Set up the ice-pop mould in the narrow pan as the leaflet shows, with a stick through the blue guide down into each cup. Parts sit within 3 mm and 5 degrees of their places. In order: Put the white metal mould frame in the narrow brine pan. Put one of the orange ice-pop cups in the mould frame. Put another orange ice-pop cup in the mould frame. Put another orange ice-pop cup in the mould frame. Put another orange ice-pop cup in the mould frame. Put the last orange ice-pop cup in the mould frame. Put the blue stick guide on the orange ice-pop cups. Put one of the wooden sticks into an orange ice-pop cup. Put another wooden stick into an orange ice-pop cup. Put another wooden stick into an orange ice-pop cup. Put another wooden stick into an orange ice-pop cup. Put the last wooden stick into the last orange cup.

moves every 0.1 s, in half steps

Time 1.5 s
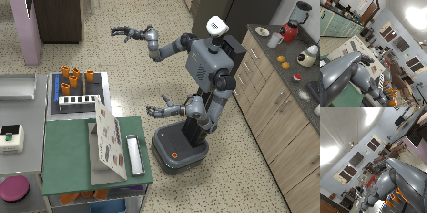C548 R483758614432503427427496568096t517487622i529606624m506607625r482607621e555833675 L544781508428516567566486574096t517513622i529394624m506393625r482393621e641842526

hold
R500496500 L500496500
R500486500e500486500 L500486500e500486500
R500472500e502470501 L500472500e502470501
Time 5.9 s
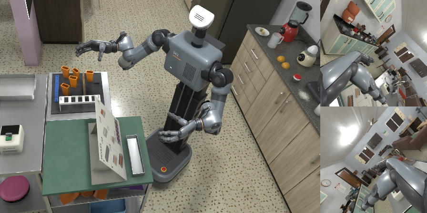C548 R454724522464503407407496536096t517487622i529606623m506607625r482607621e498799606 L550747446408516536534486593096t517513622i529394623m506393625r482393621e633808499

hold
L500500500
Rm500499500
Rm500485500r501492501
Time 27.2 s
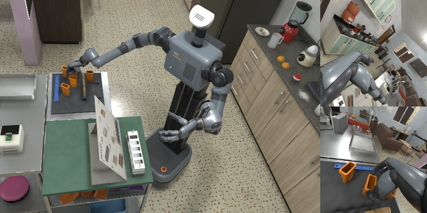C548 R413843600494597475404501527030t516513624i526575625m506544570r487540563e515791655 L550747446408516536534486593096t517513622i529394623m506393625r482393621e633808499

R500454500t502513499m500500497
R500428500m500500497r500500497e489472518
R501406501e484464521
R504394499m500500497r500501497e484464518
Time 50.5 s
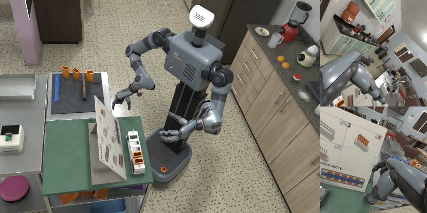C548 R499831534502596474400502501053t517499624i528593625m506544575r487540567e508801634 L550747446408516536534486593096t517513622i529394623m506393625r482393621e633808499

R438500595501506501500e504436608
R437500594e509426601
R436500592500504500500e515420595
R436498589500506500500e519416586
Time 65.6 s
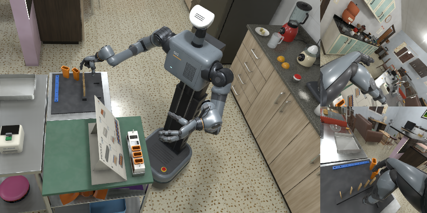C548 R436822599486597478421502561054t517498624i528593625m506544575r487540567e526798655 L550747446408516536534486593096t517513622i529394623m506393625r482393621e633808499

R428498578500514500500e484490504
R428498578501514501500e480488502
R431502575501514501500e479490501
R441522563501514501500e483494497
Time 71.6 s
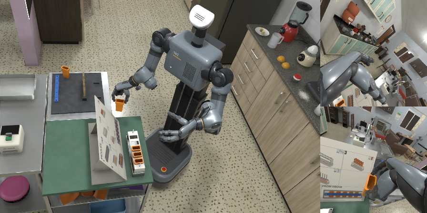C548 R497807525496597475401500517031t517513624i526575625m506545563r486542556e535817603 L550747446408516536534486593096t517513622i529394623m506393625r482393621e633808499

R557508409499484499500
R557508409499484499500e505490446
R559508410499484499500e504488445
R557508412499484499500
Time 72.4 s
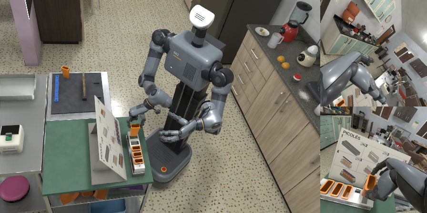C548 R521812487502597475400500494031t517513624i526575625m506545563r486542556e533810578 L550747446408516536534486593096t517513622i529394623m506393625r482393621e633808499

R524550458499492499500e496496493
R512550481e502506509
R503538497
R499518501
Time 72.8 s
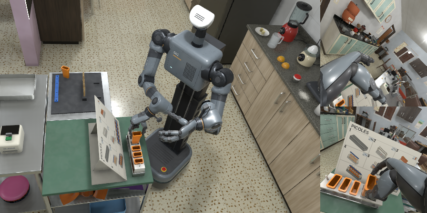C548 R524821483503597475400501492031t517513624i526575625m506545563r486542556e533810578 L550747446408516536534486593096t517513622i529394623m506393625r482393621e633808499

hold
hold
hold
R499502501501500499500
R497508503
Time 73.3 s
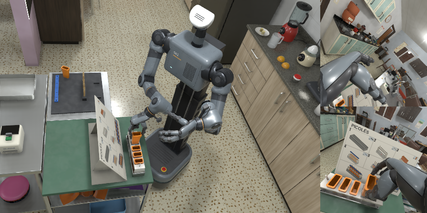C548 R524821482503597475400501492031t517513624i526575625m506545563r486542556e533810578 L550747446408516536534486593096t517513622i529394623m506393625r482393621e633808499

R497524503500500497500
R499542501
R500554500
R500560500
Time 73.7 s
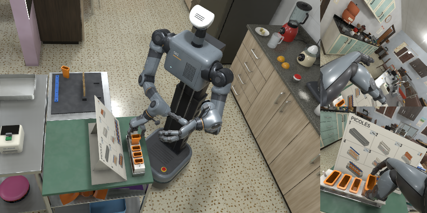C548 R523830483505597475400503492031t517513624i526575625m506545563r486542556e533811581 L550747446408516536534486593096t517513622i529394623m506393625r482393621e633808499

R500556500
R499546501
R499534501e494502508
R499524501
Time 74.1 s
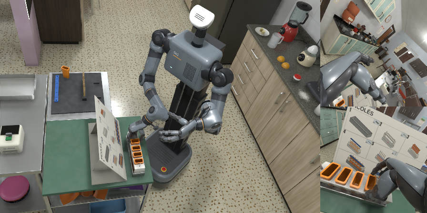C548 R523840483505597475400503492031t517513624i526575625m506545563r486542556e533812584 L550747446408516536534486593096t517513622i529394623m506393625r482393621e633808499

R500510500
hold
hold
Rt501510499i499491499
R500500500499500501500t501503500i500497500
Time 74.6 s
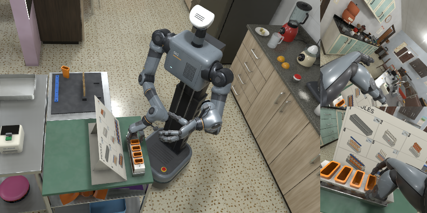C548 R523841483504597475400502492031t517512624i526575625m506545563r486542556e533813584 L550747446408516536534486593096t517513622i529394623m506393625r482393621e633808499

Rt500499500i500501500
Rt500498500i500501500
Rt500498500i500501500
Rt500498500i500502500
Rt500495500i500507500m500500502r500499502
R501496501t500491500i501512500m500500506r500499505
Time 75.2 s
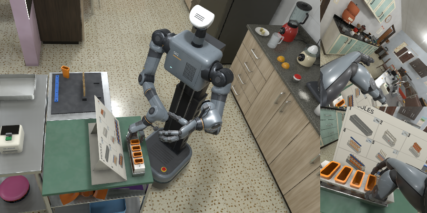C548 R523841483504597474400502492037t517509624i526580625m506545563r487542557e533813585 L550747446408516536534486593096t517513622i529394623m506393625r482393621e633808499

R500478503t500488500i501515500m500498507r500499505
R500456506t500492500m500499507r500499506
R497434511m500500506r500499505
R492426527503502500500r500499504
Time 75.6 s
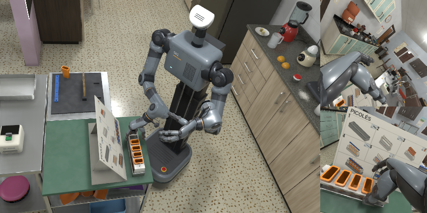C548 R523833484504596474400502492055t517498624i528594625m506543572r487540564e533812584 L550747446408516536534486593096t517513622i529394623m506393625r482393621e633808499

R479444554504504499500t500501500e488504522
R467470582504506499500m500500501r500500501e484512550
R459490597506508500500r500500501e486516570
R458500602506510500500e490514580
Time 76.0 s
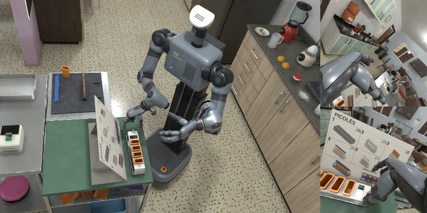C548 R517824500503597476400502496054t517499624i528594625m506544575r487540566e530815593 L550747446408516536534486593096t517513622i529394623m506393625r482393621e633808499

R458504602506510500500e492508586
R459504600506508500500e494504588
R456504600506508500500e497500588
R455504599506508500500e499496588
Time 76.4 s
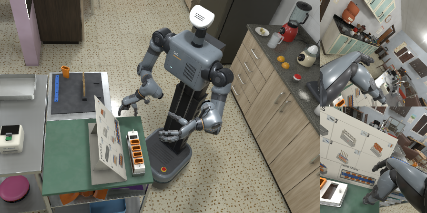C548 R508825522502598479400503503054t517499624i528594625m506544575r487540567e529816613 L550747446408516536534486593096t517513622i529394623m506393625r482393621e633808499

R451504597506510500500e499490588
R445504594506510500500e501484584
R440504591506510500500e504480581
R436502587506508500500e504476575
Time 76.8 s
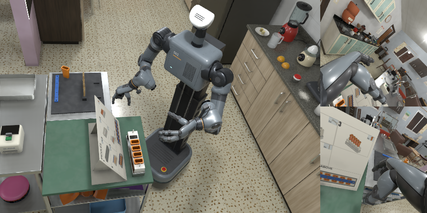C548 R496826543501598482401503510054t517499624i528594625m506544575r487540567e530812631 L550747446408516536534486593096t517513622i529394623m506393625r482393621e633808499

R432502582506508500500e504474567
R428502578504510502500e505476558
R422504575504510502500e504476548
R418502570506510500500e500478538
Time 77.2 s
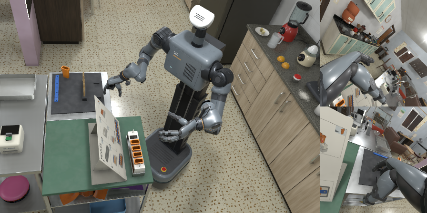C548 R482826558500599485401502515054t517499624i528594625m506544575r487540567e531807644 L550747446408516536534486593096t517513622i529394623m506393625r482393621e633808499

R415502567506510500500e496480528
R414504563504508502500e493484522
R413502562504508502500e488486517
R413502562504510502500e484488512
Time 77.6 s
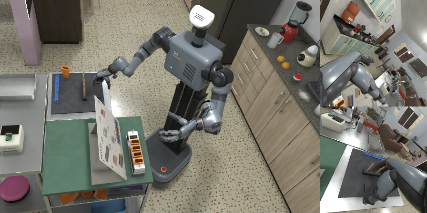C548 R461827574500599489403502522054t517499624i528594625m506544575r487540567e530803650 L550747446408516536534486593096t517513622i529394623m506393625r482393621e633808499

R411500563504510502500e480488508
R411500563506510500500e477488505
R413502562504508502500e473486503
R413502562504508502500e472486502
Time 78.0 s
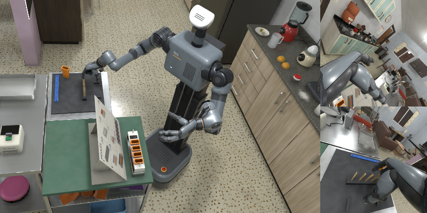C548 R442828588499600492404501529054t517499624i528594625m506544575r487540567e525800651 L550747446408516536534486593096t517513622i529394623m506393625r482393621e633808499

R411502563504510502500e469486499
R411502563504510502500e465482497
R413502562504508502500
R413502562506508503500
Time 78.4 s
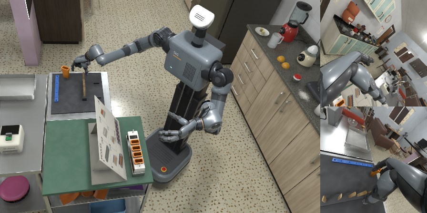C548 R423828602499600495406501535054t517499624i528594625m506544575r487540567e517797650 L550747446408516536534486593096t517513622i529394623m506393625r482393621e633808499

R411502560506510503500
R411502560506510500500
R414502560504508502500e453474484
R423504555504508502500e457474486
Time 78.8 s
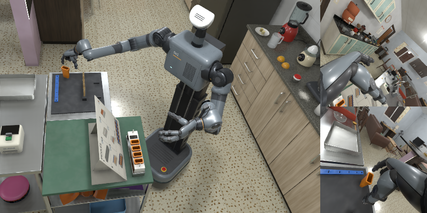C548 R406829614499600499409499541054t517499624i528594625m506544575r487540567e507792647 L550747446408516536534486593096t517513622i529394623m506393625r482393621e633808499

R446516539504506502500
R469526520
R490520507
R500508500
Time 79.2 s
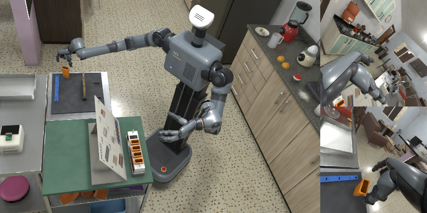C548 R395833622499600501410498544054t517499624i528594625m506544575r487540567e502790644 L550747446408516536534486593096t517513622i529394623m506393625r482393621e633808499

hold
hold
R499520499t500501500i500499500
R499542499t500503500i500497500
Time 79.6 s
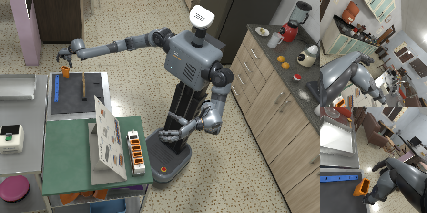C548 R395834622498600501410498544054t517499624i528594625m506544575r487540567e503791644 L550747446408516536534486593096t517513622i529394623m506393625r482393621e633808499

R499548499500498500500
R499542499t500503500i500497500
R501526499t500503500i500497500
R501508499i500497500
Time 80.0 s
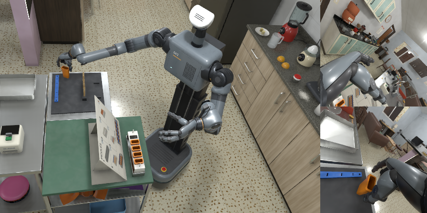C548 R395843621498600501410498543048t517503624i528590625m506544575r487540567e503793642 L550747446408516536534486593096t517513622i529394623m506393625r482393621e633808499

Rt500503500i500497500
Ri500497500
Rt500503500i500497500
Ri500497500
Rt500502500i500497500
Rt500502500i500497500
Ri500497500
Rt500502500i500496500
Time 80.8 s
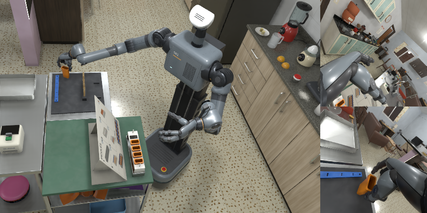C548 R395843621498600501410498543040t517507624i527583625m506544575r487540567e503793642 L550747446408516536534486593096t517513622i529394623m506393625r482393621e633808499

Ri500496500
Rt500502500i500496500
Ri500495500
Rt500502500i500495500
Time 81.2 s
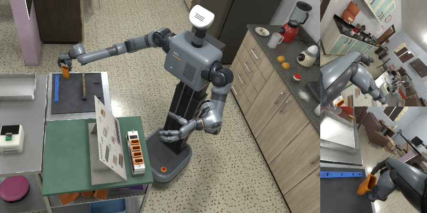C548 R395843621498600501410498543035t517509624i526578625m506544575r487540567e503793642 L550747446408516536534486593096t517513622i529394623m506393625r482393621e633808499

Rt500503500i500494500
Ri500497500
R500496500i500495499
R500478500t500507499i499491498m500500497r500500498
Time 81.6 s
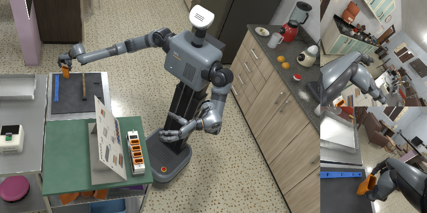C548 R395843621498600501410498543033t517510624i526575625m506544575r487540567e503793642 L550747446408516536534486593096t517513622i529394623m506393625r482393621e633808499

R500454500t500511499i499488497r500500497
R504426499t501512499m500500497
R509404495t502514499i499488498m500500497r500500497e493474522
R523398487500498500500m500500497r500500497
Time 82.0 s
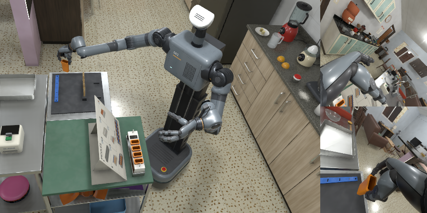C548 R396825620497600501410497543031t516511624i526573625m506544570r487540563e502790645 L550747446408516536534486593096t517513622i529394623m506393625r482393621e633808499

R539406475500496500500m500500497r500500497
R558426460501494499500
R576448449501492499500m500500497r500500497
R586472443500490497500
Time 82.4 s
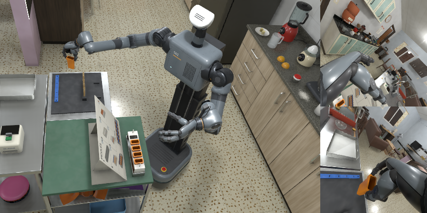C548 R410811611497600501408497538031t516511624i526573625m506544567r487540559e506789649 L550747446408516536534486593096t517513622i529394623m506393625r482393621e633808499

R590490438500490497500e532516514
R593500436500492497500i499487497m500500497r500501498e529516511
R593500436499492499500e527518505
R590502433499490499500e523518501
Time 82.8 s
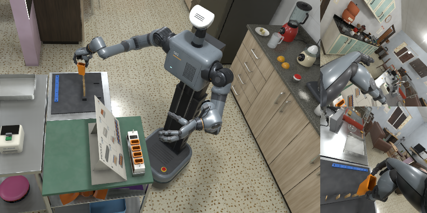C548 R427810599497600500406497533031t516511624i526573625m506544564r487541557e512793651 L550747446408516536534486593096t517513622i529394623m506393625r482393621e633808499

R589502431501490499500t503513499m500501499r500502499e516514494
R586502428501490499500e508514488
R584500425499490499500e501514483
R582500424499492499500e494514476
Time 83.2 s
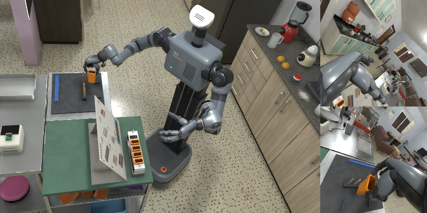C548 R448810582497600500403497525032t517511624i526573625m506545563r486543556e515796650 L550747446408516536534486593096t517513622i529394623m506393625r482393621e633808499

R580502421500492497500e486514467
R577502418500490497500e480516458
R574500418499490499500e478516452 L500500500
R562500429499492499500
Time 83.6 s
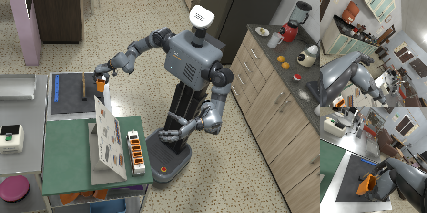C548 R464810565497600500402497518032t517511624i526573625m506545563r486543556e511799641 L550747446408516536534486593096t517513622i529394623m506393625r482393621e633808499

R552498436499492499500e452480471
R546498438499492499500e408424492
R552500433500492497500e382386481
R562500423500492497500e386380447
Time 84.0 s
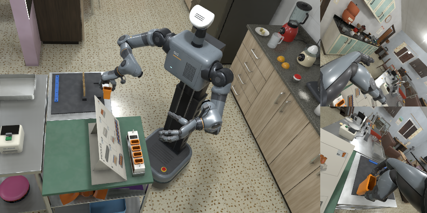C548 R476810550497600500401497512032t517511624i526573625m506545563r486543556e494786636 L550746446408516536534486593096t517513622i529394623m506393625r482393621e633808499

R567500416499492499500e407394417
R567498413499492499500e429410397
R570498414500492497500e449428386
R570498414500490497500e468444383
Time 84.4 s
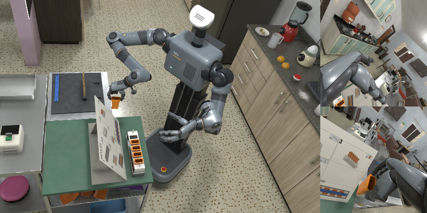C548 R491810532497600500400497506032t517511624i526573625m506545563r486543556e477767614 L550747446408516536534486593096t517513622i529394623m506393625r482393621e633808499

R567498413499490499500e485456381
R567498413499490499500e499464384
R570498414499490499500e512462383
R571498412499490499500e520454386
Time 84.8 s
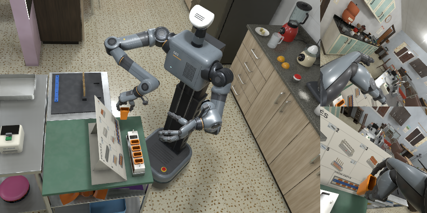C548 R505810513497600500400497499032t517511624i526573625m506545563r486543556e477758588 L550747446408516536534486593096t517513622i529394623m506393625r482393621e633808499

R570498414500490497500e528448392
R567500416499490499500e539442395
R558518427499492499500e543452411
R548536442499494499500e541468432
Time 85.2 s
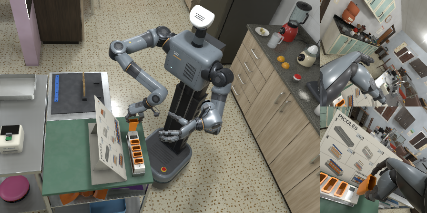C548 R519813496497600500400497493032t517511624i526573625m506545563r486543556e485747565 L551747446408516536534486593096t517513622i529394623m506393625r482393621e633808499

R528546466e530488456
R509546486
R500530497499498499500
R499510501
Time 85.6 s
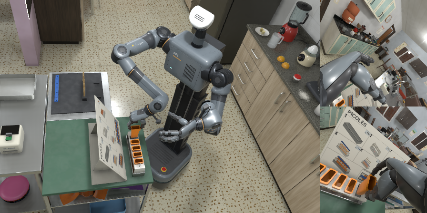C548 R522821492498600500400498492032t517511624i526573625m506545563r486543556e489747559 L550747446408516536534486593096t517513622i529394623m506393625r482393621e633809498

hold
hold
R500504503501500499500
R497510503503502497500
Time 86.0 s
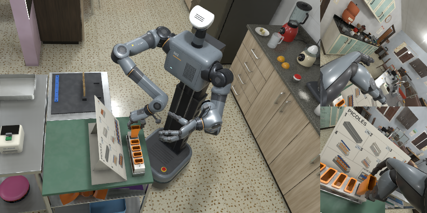C548 R521821493498600500400498491032t517511624i526573625m506545563r486543556e489747559 L551747446408516536534486593096t517513622i529394623m506393625r482393621e633809498

R497526503
R499542501501500499500
R500556500
R501562499
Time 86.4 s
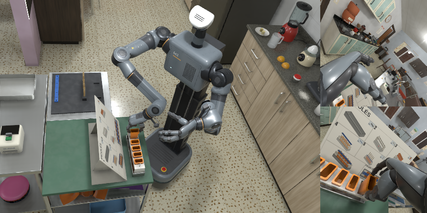C548 R521831493499600502400499492032t517511624i526573625m506545563r486543556e490752559 L550747446408516536534486593096t517513622i529394623m506393625r482393621e633809498

R500556500e512526495
R501546501e510520496
R500534500e509514495
R500524503
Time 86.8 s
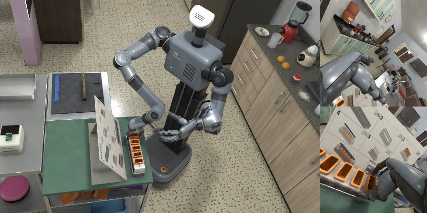C548 R521840493499600502400499492032t517511624i526573625m506545563r486543556e492757558 L550747446408516536534486593096t517513622i529394623m506393625r482393621e633808499

R499510501
R500504500
hold
hold
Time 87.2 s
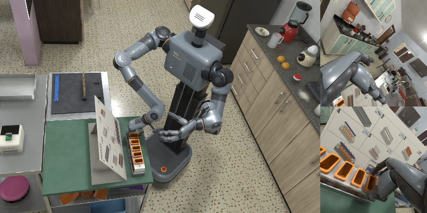C548 R521842493499600501400499492032t517511624i526573625m506545563r486543556e492758558 L550747446408516536534486593096t517513622i529394623m506393625r482393621e633808499

Rt502513499i499488498
Rt502509500i500494500m500500501
Rt501498501i501508502m500499504r500499502
Rt500487501i502523501m500498507r500499505
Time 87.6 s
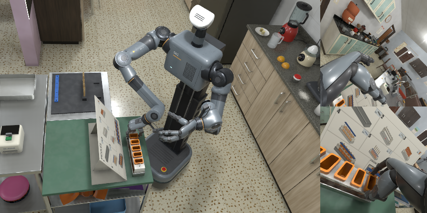C548 R521842493499600501400499492035t518510624i526578627m506544566r487542557e492758558 L550747446408516536534486593096t517513622i529394623m506393625r482393621e633808499

Rt500483499i503528498m500499508r500500506
Rt500482498i502519497m500500507r500500506
Rt500487497i501511497m500501505r500499505
Rr500498504
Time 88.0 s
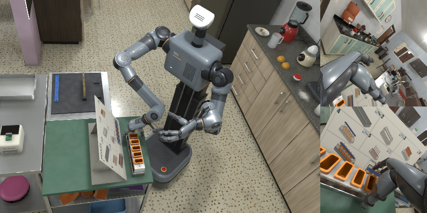C548 R521842493499600501400499492068t517489622i529604624m506544574r487541565e492758558 L550747446408516536534486593096t517513622i529394623m506393625r482393621e633808499

hold
hold
hold
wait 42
R500476500t500512502i500495502
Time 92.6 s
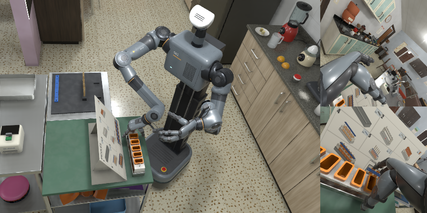C548 R521841493499600501400500492071t517488622i529606624m506544575r487540566e492758558 L550747446408516536534486593096t517513622i529394623m506393625r482393621e633808499

R500452503t500516501i499490502
R494432511t500517496i499489501
R486424526t500514490i499489499e474454522
R470444553t500513485i499491494
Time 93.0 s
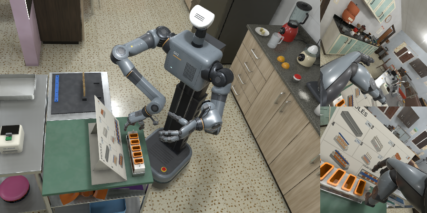C548 R519826497499600501400499492041t517509616i528591625m506544575r487540566e488750561 L551747446408516536534486593096t517513622i529394623m506393625r482393621e633808499

R453476579501502501500t500511489i499489489
R443498594i499488485
R440504597500502500500i499489489e455480593
R440508597t500503499i500501501e462474598
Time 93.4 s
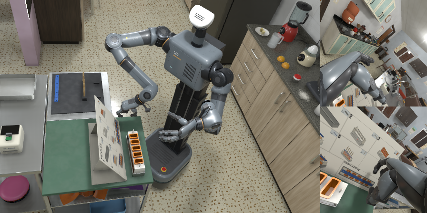C548 R508825514499600501400499493026t517518608i527577610m506544575r487540566e478746579 L550747446408516536534486593096t517513622i529394623m506393625r482393621e633808499

R440508594t500505499i500500503m500500499r500500499
R437508591501502499500t500501500i500497498m500500501r500500501
R433508587t500502499i499492494m500500499r500500499
R426508582501502501500t500504499i499492495m500500497r500500497e497472606
